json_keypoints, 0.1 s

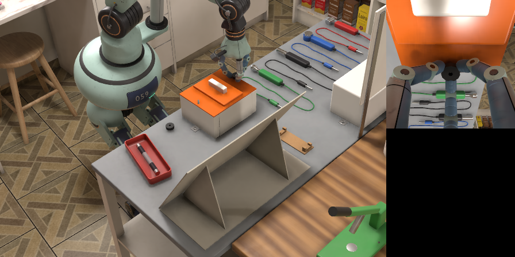R 403 117 115, 1 0 -100, -86 51 -1, 21, tips 0 -18 146, 16 9 146, -16 10 146. Base. Camera 1427 -917 1218, -57 47 -67, 68 73 -7
{"arm": {"points": [402.5, 117.2, 234.7, 420.8, 106.7, 114.8, 385.8, 127.4, 114.5], "thumb": [0.0, -18.1, 145.7], "index": [16.4, 8.7, 146.1], "middle": [-15.6, 9.7, 145.8]}, "base": [0.0, 0.0, 0.000]}

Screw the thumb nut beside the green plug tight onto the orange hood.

{"arm": {"points": [402.8, 118.6, 232.6, 410.2, 107.1, 112.7, 396.8, 129.1, 112.6], "thumb": [0.0, -4.6, 139.1], "index": [-3.6, 1.7, 136.2], "middle": [2.6, -2.0, 135.2]}, "base": [-0.2, -0.2, 0.000]}
